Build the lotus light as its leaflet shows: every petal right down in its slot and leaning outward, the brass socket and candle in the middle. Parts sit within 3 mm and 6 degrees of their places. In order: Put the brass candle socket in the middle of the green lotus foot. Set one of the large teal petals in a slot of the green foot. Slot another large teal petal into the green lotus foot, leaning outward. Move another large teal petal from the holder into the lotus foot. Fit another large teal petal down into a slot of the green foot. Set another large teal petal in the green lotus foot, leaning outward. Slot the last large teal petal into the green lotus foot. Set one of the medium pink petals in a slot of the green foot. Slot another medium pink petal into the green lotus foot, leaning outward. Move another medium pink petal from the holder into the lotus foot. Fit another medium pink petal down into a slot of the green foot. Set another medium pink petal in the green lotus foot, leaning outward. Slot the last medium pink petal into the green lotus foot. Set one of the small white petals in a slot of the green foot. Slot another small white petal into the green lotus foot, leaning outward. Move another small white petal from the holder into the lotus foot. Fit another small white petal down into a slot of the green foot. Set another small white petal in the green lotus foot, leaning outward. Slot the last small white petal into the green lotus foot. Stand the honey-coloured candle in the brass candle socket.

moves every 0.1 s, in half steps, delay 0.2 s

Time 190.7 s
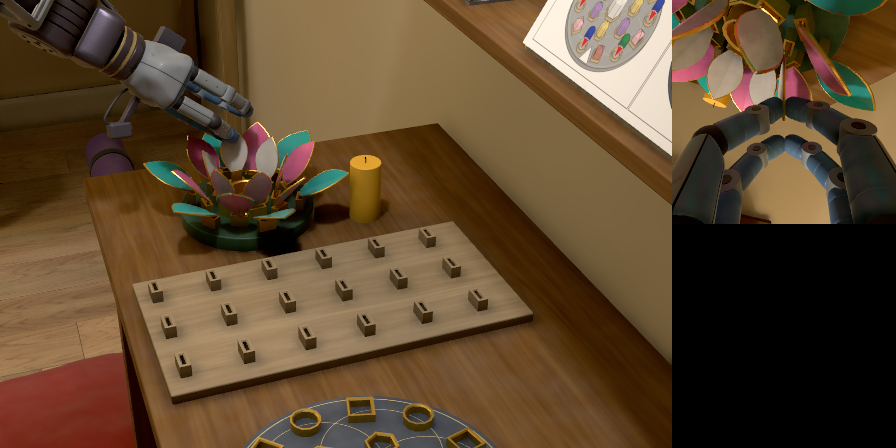C532 R469643541572564525447529580000t518494646i518507646m482506647r482494647e399543454

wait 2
Rt500504499i500494498m500492497r500508497
Rt500501499i500498499m500497499r500503499
Rt500499500i500501500m500501500r500499500
hold
Rt500499500i500501500m500501500r500499500
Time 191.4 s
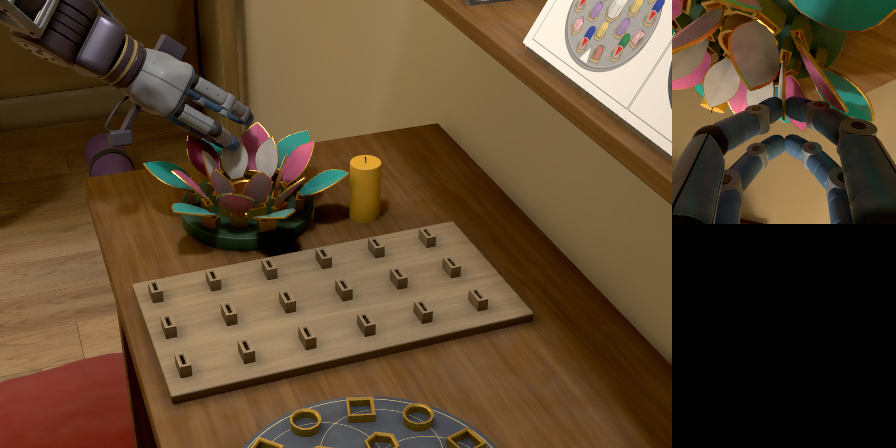C532 R469645541572564525447529580000t518493647i518508646m482506648r482494647e400544455

Rt500499500
Rt500497500i500503500m500503500r500497500
Rt500494500i500507500m500508499r500492499
Rt500494500m500508499
Ri500504500
Rt500498500i500501500
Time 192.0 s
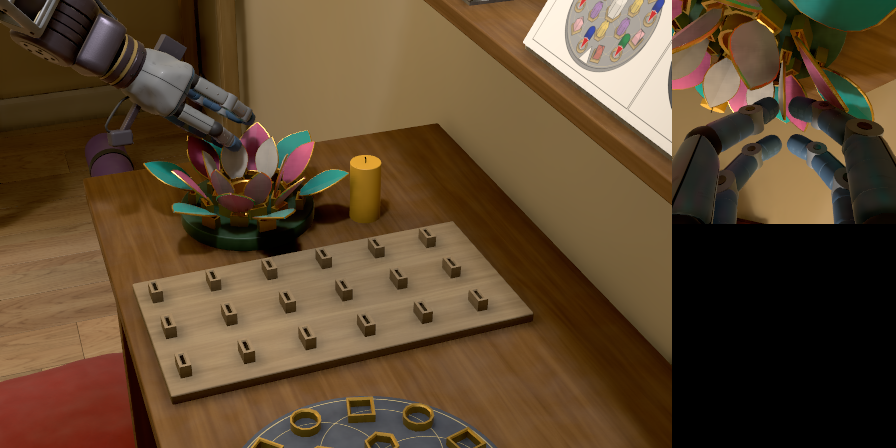C532 R469645541572564525447529580010t518488647i518513646m482512647r482488647e400544455

Rm500501500
hold
R494494497
R483486493
R475476492
R473470490500502502500
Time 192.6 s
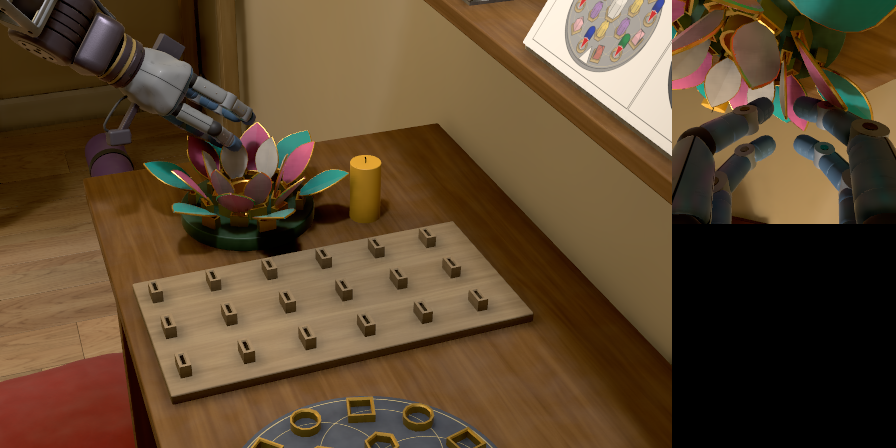C532 R468644540572564525447529580015t518485647i518516646m482516647r482484647e399543455

R489468489502506504500
R515468487505512506500
R549474486505520510500
R575478485507528515500
R599492481510536521500
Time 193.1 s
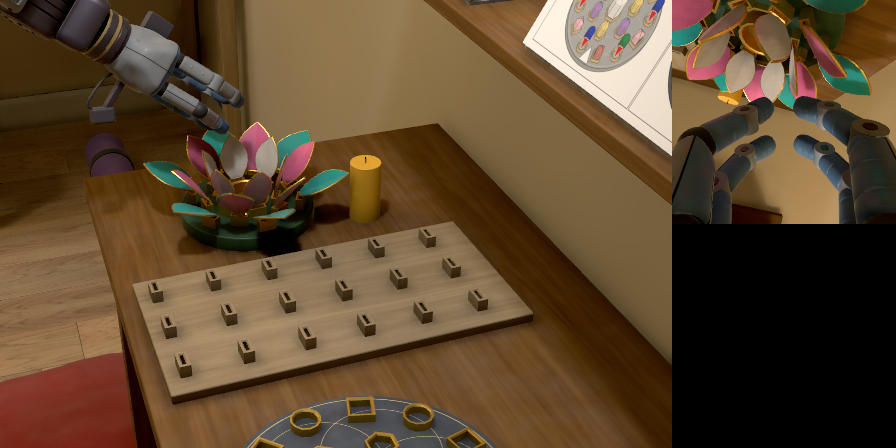C532 R467636537572566522451525584015t518485647i518516646m482516647r482484647e397540449

R614504478512538527500
R618512477515538529500
R612514476515538529500
R595518480512530525500
R575522485510522517500
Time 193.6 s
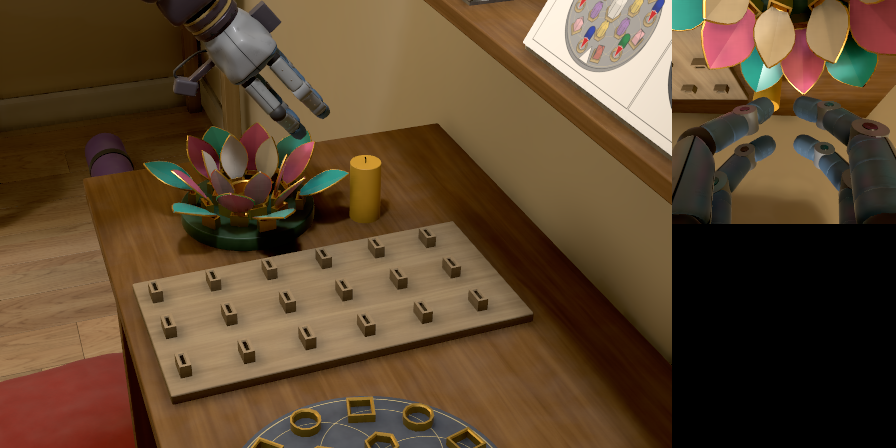C532 R494636532560580507478508597015t518485647i518516646m482516647r482484647e410545452

R547522492505512510500
R526520496502506504500
R510510499
hold
R500500500
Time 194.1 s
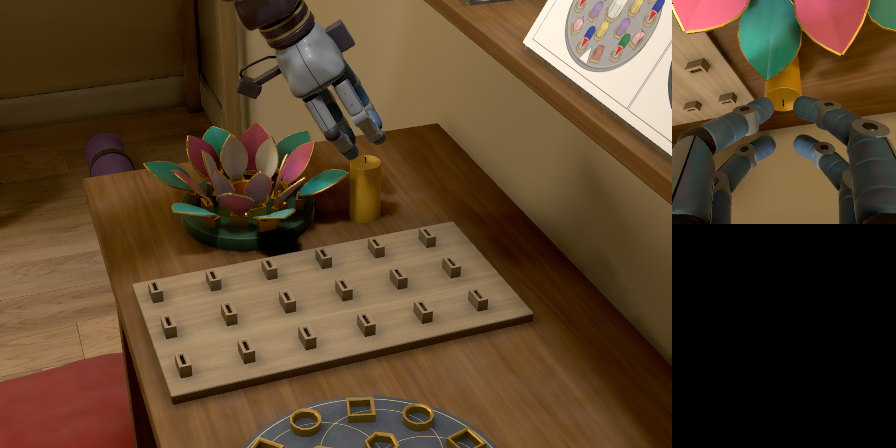C532 R508642529550586504492501600015t518485647i518516646m482516647r482484647e423552456

hold
Rt500498500i500502500m500501500r500498500
R502504500t500495500i500505500m500505500r500495500
R504508502t500491500i500508500m500508500r500492500
R506510501t500490500i500510500m500511500r500490500
R506510499t500489500i500512500m500512500r500489500
R506510499t500491500i500510500m500510500r500490500
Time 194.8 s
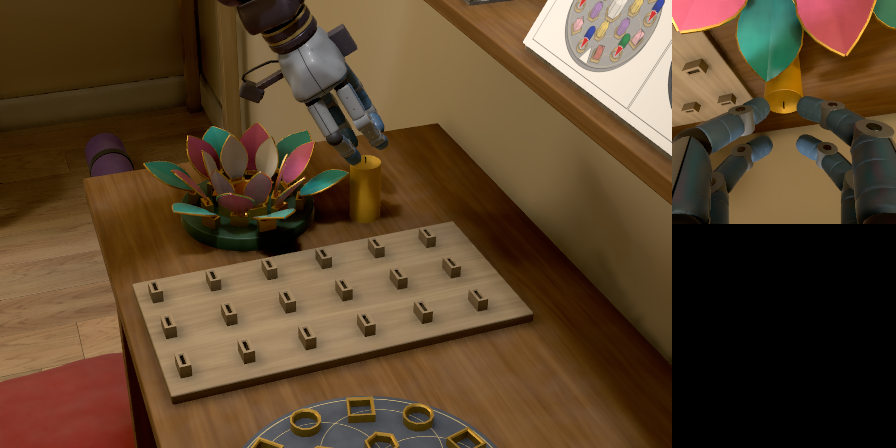C532 R509643529551586504492501600024t518480647i518520646m482520647r482480647e423553456

R506512501i500507500
R506510501
R506510499
R504508500
R504508500
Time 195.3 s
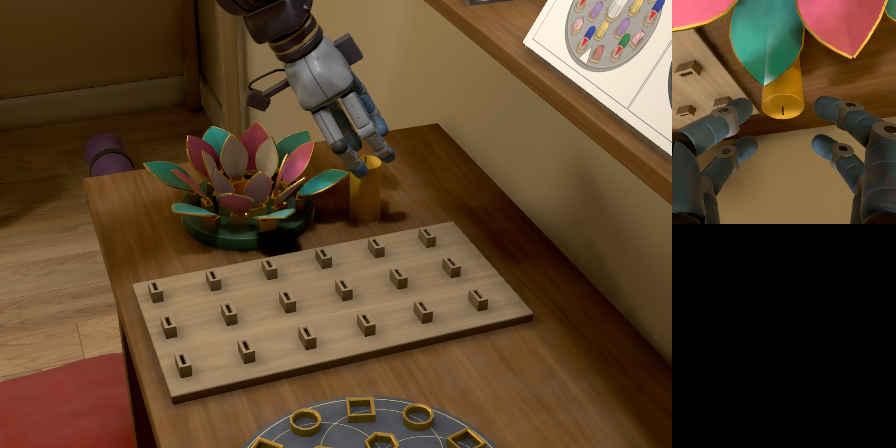C532 R511646529551586504492501600049t518467647i518532646m482532647r482468647e425555457

R504508500
R504508502
R504506502
R504504500
R504504500
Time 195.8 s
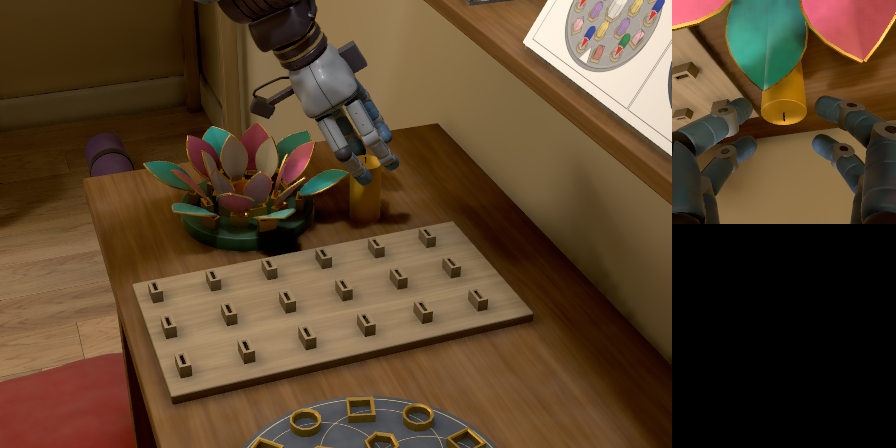C532 R512648529551586504492501600050t518467647i518533646m482533647r482467647e426556458

R504506500
R504506502
R502506500
R502504500
hold
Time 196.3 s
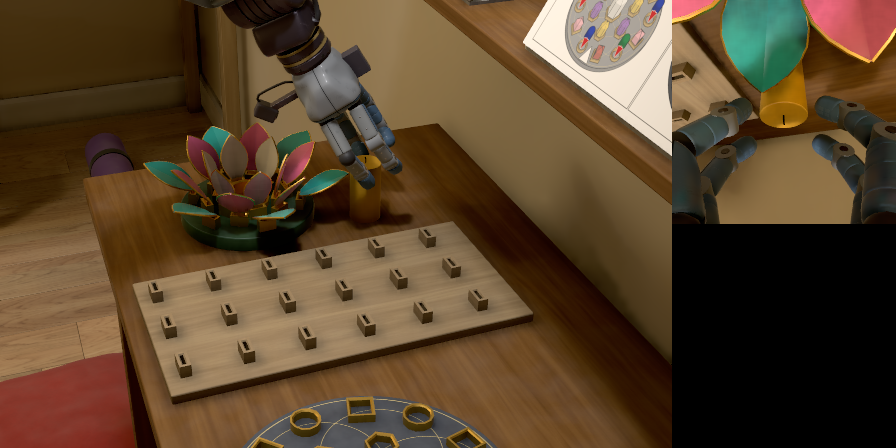C532 R513649529551586504492501600050t518467647i518533646m482533647r482467647e427557459

R500500500
hold
Rt500502500i500498500m500498500r500502500
Rt500505500i500495500m500494500r500505500
Rt500509500i500492500m500491500r500509500
Rt500505500i500494500m500495500r500505500
Rt500505500i500495500m500495500r500505500
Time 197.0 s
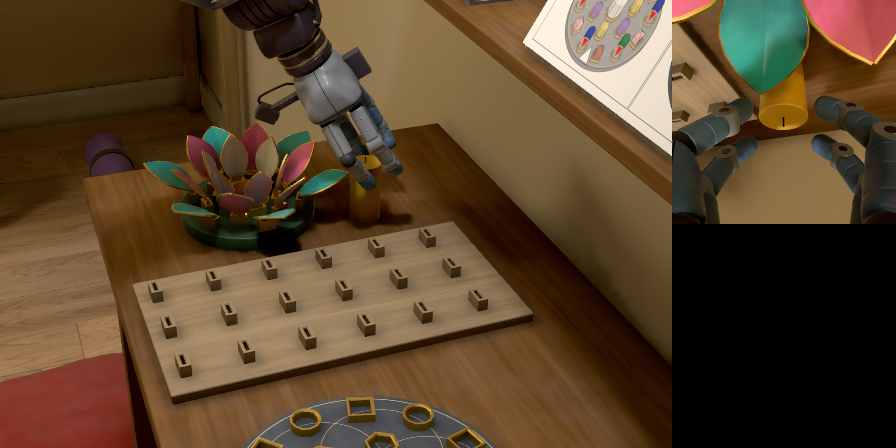C532 R513650529551586504492501600046t518469647i518531647m482531647r482469647e427557459

Rt500501500i500495500m500496500r500504500
Rt500504499i500496499m500495499r500505499
Rt500508497i500490497m500490497r500510497
Rt500513496i500484495m500485495r500514495
Rr500512495
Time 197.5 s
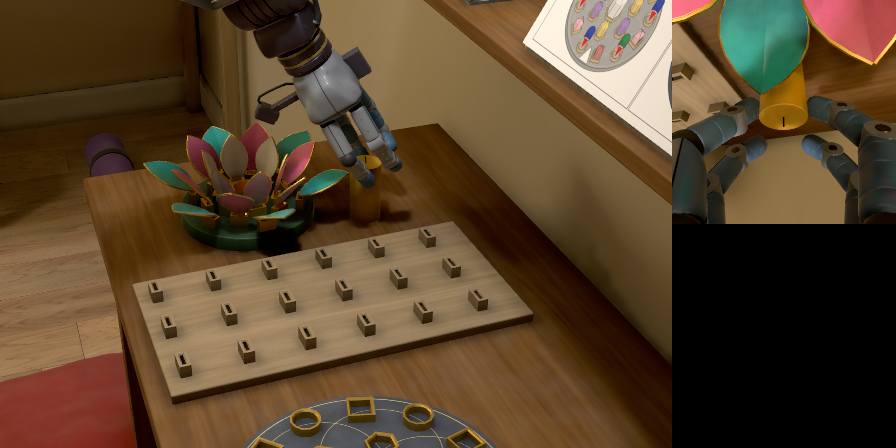C532 R513650529551586504492501600035t518475647i518525647m482522647r482477647e427557459

R500498500t500513496i500482494m500491497r500509497
R500488500m500496499
R502474502502500500500t500511497i500484495m500500501r500500501
R507456507506500495500t500510498i500486497m500503502r500497502
R509444513511502491500t500508498i500488497m500505502r500495502
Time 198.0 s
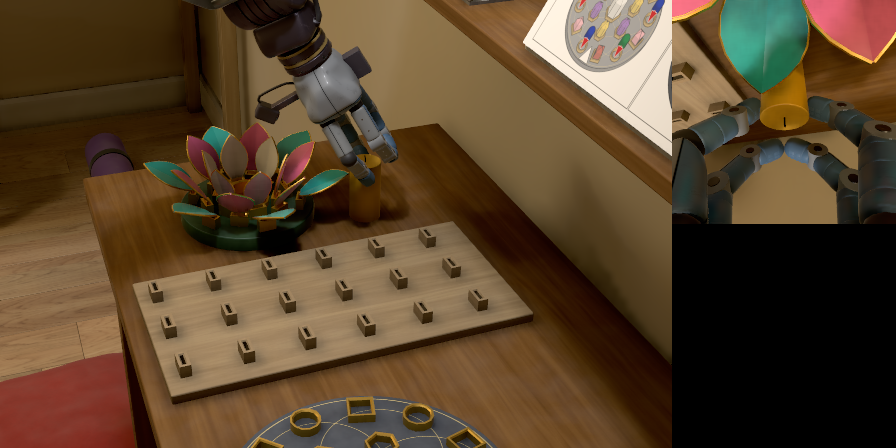C532 R513649529551586504492501600032t518477646i518525646m482507642r482492641e427557458

R506436518517502488500t500507498i500490497m500506501r500494502
R498436518519502490500t500505498i500492498m500507501r500493502
R477440510516500497500t500504499i500494499m500506502r500494502
R454444502510498503500i500493498
R425446493505496510500t500508498i500488497m500497499r500503499
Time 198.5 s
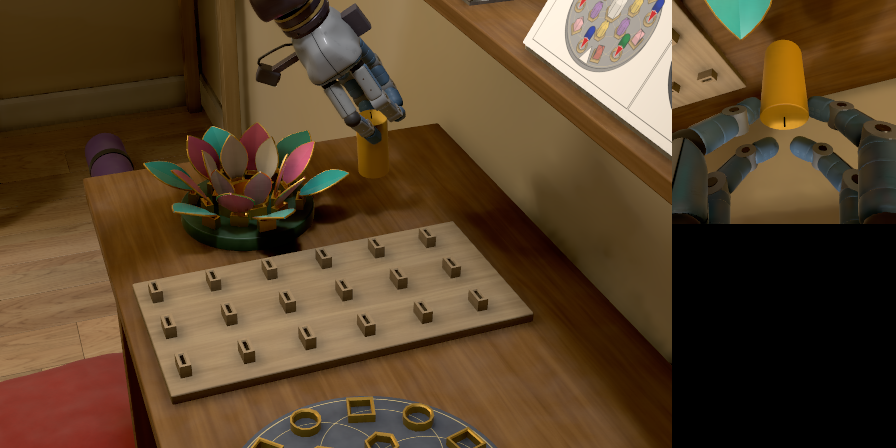C532 R514635533557581512493490599033t518476647i518525647m482514644r482486644e423552454

R402452487497494516500t500510497i500486496m500494498r500506498
R396470485493494517500
R400494487489492513500i500487496r500502499
R417520489486492505500t500509498i500489497m500501500r500499500
R433540494486492499500t500508498i500490498m500503501r500497501
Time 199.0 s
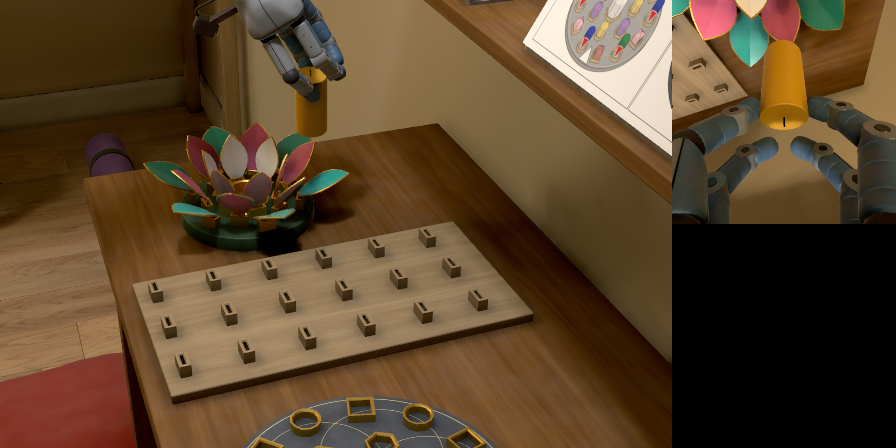C532 R494622531549586517490486599033t518476647i518525647m482512644r482488644e412542445

R451560496486494495500t500507498i500491498m500504501r500497501
R466566497487494493500t500506498i500492498m500504501r500496501
R482554498492496495500t500505499i500492498m500503501r500497501
R492534499t500506499m500501501
R498516500t500507498i500489497m500498500r500502500
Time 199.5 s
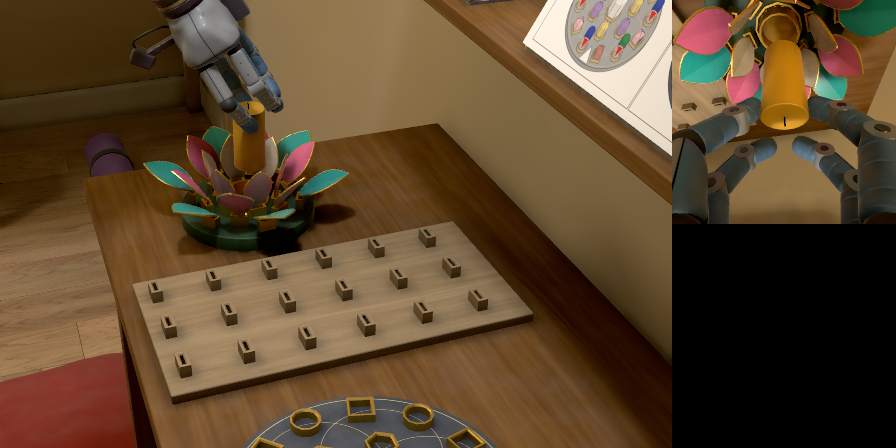C532 R478631529549587510484498599033t518476647i518525647m482514644r482486644e405540446

Rt500508498
R500500500t500507498i500491498m500499500r500501500
Rt500506498i500492498m500502500r500498500
Rt500504499i500494499m500504501r500496501
Ri500495499m500504501r500496501
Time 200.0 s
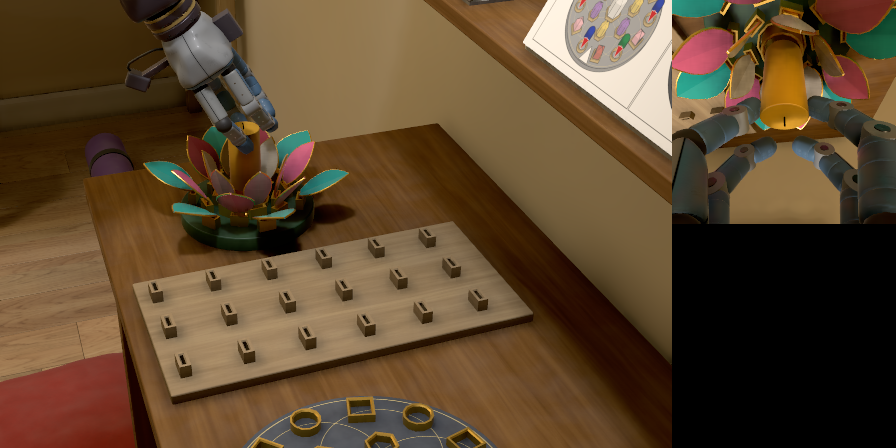C532 R477638529550586508483500599033t518476647i518525647m482514645r482485644e406541448

R502500498498500502500i500494499r500498501
R502506498t500506499i500491498m500499500r500501500
R502512500t500506498i500490497m500497499r500503499
R500516500i500491497
R500518500i500492498m500499500r500501500
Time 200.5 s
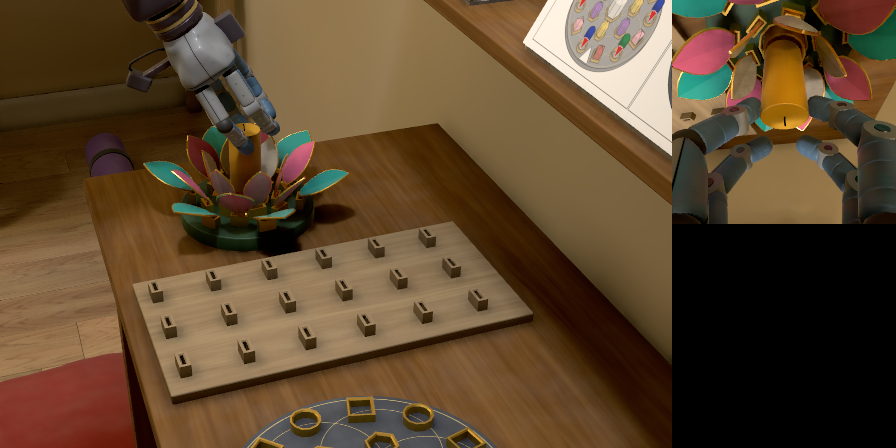C532 R477638529549587508483501599034t518476647i518526647m482518646r482482646e406541448

R500518500i500493498m500501500r500499500
R500516500i500491498m500500499r500500501
R500510500m500499500r500501500
Rt500507498i500489497m500498499r500502499
Rr500502499
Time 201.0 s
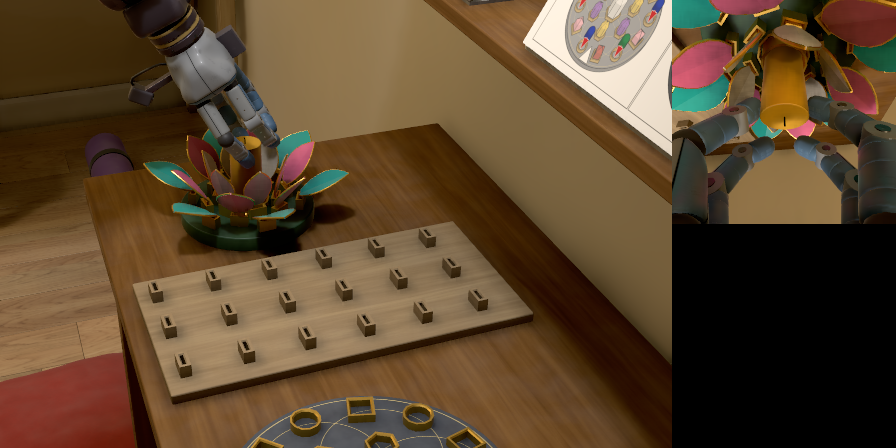C532 R477643529549587508483501599033t518476647i518525647m482516645r482484645e407542450

Ri500490497
Rt500505499i500492498
Rt500502499i500497499r500499500
Rt500499500i500501500m500501500
hold
Rt500499500i500501500m500502500r500498500
Rt500499500i500501500m500502500
Rt500497500i500503500m500504501r500496501
Rt500494500i500506500m500510502r500490501
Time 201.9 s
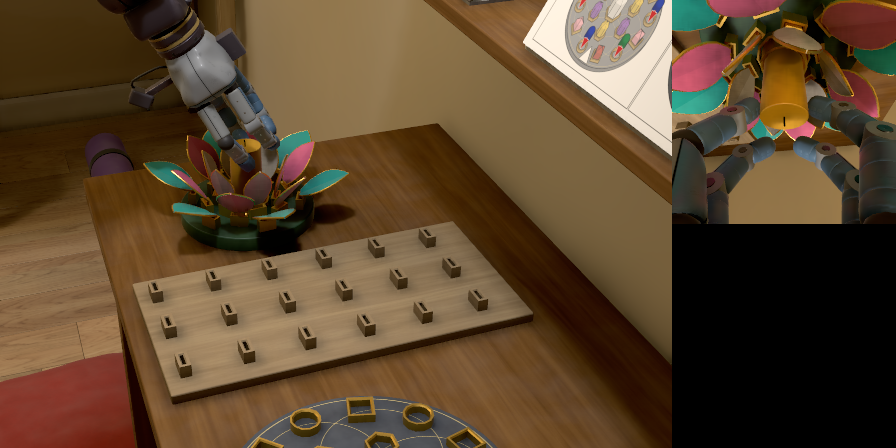C532 R477643529549587508483501599037t518474647i518527647m482516644r482484644e407543450

Rm500512502r500488502
Rt500498499i500502499m500511501r500490501
Rm500507501r500494501
Ri500499500
Rr500498500
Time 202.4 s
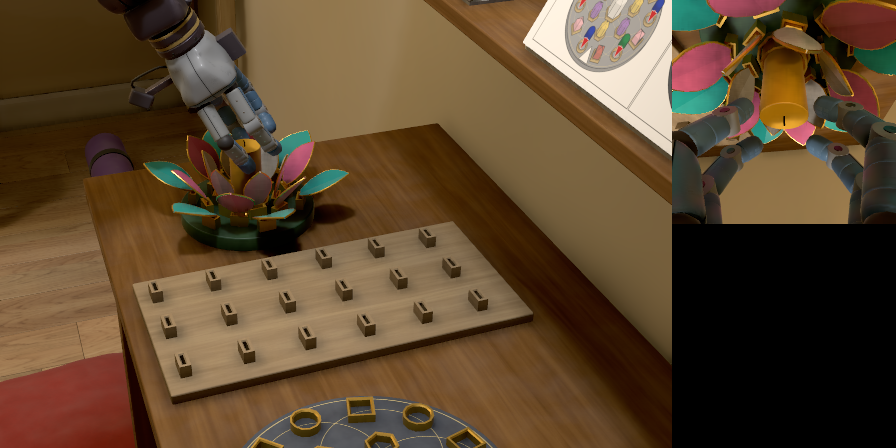C532 R477643529549587508483501599047t518469647i518532646m482528646r482472646e407543450

R496494498
R488484497r500499500
R476468496
R463458491
R442450483500500502500
R424450477
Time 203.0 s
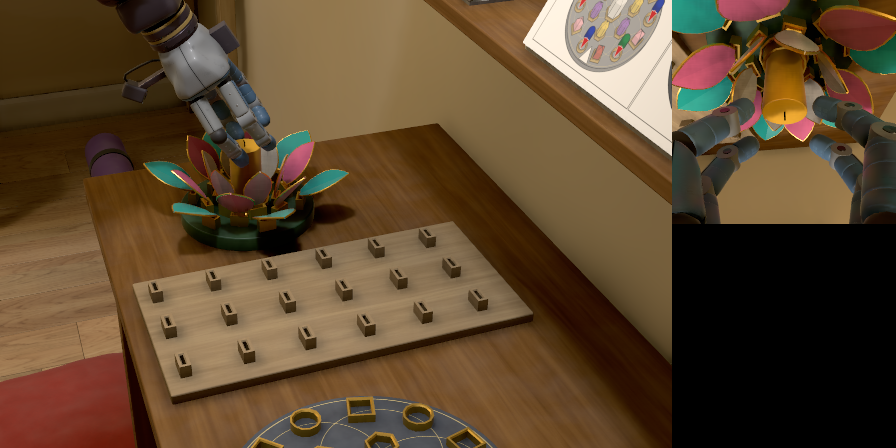C532 R475641528549587508483501599046t518469646i518531647m482530647r482470646e405541448

R415448471
R415452469
R427460472
R442470479
R465476487
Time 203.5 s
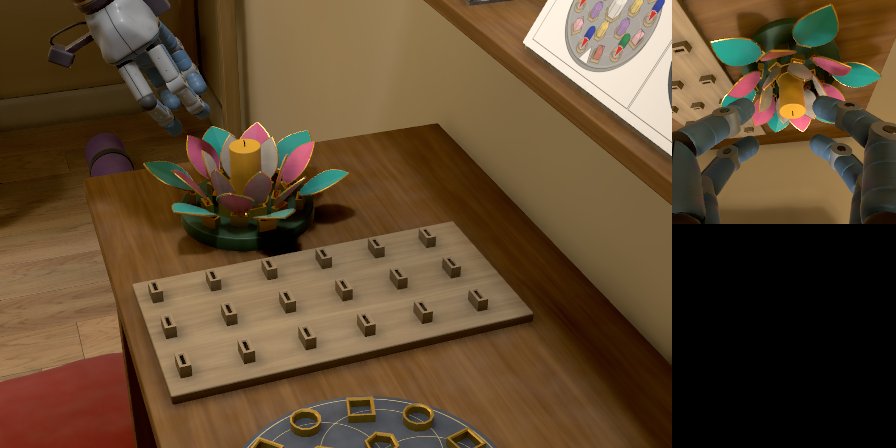C532 R455626522549587508483500599046t518469646i518531647m482530647r482469646e394533435

R482482496
R494490499
R498496500500500498500
hold
hold
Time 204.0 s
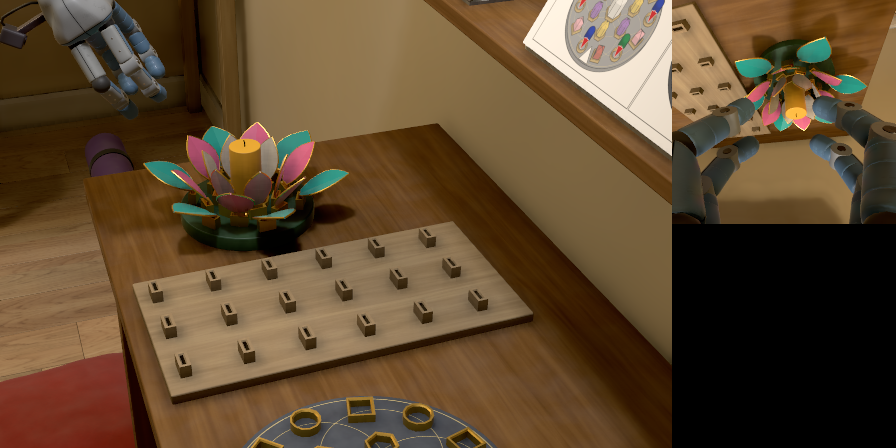C532 R447621518549587508483501599046t518469646i518531647m482530647r482469646e390531429

hold
hold
hold
hold
hold
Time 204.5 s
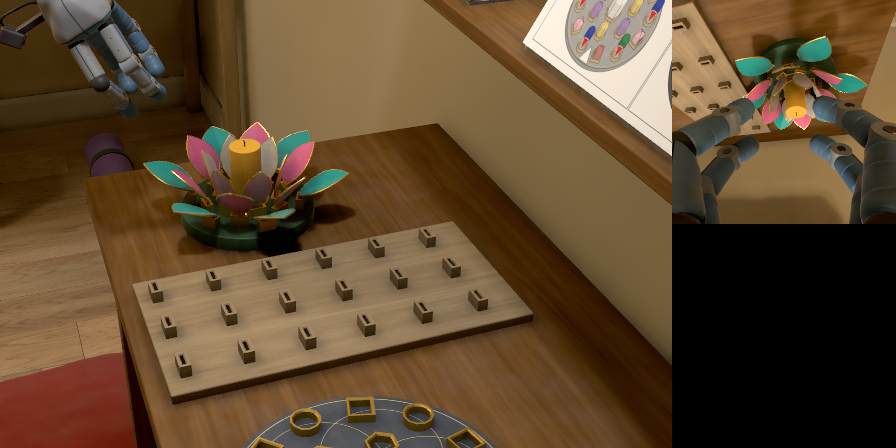C532 R447621518550586508483501599046t518469646i518531647m482530647r482469646e389531429

hold
hold
hold
hold
hold
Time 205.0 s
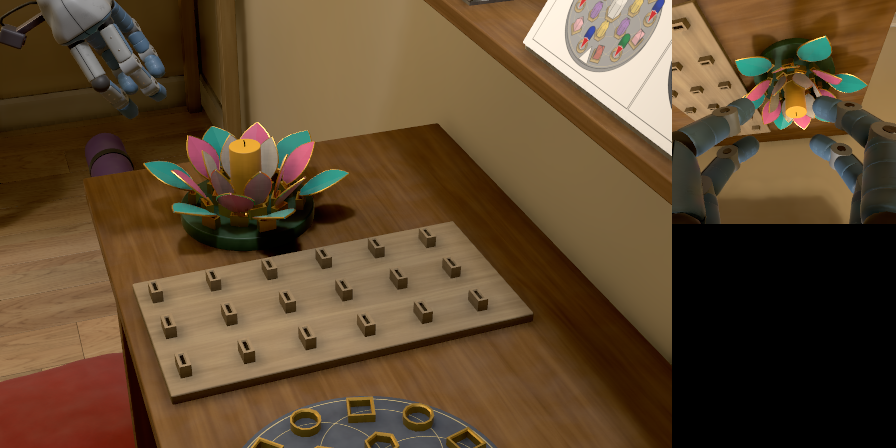C532 R447621518550586508483501599046t518469646i518531647m482530647r482469646e389531429

done
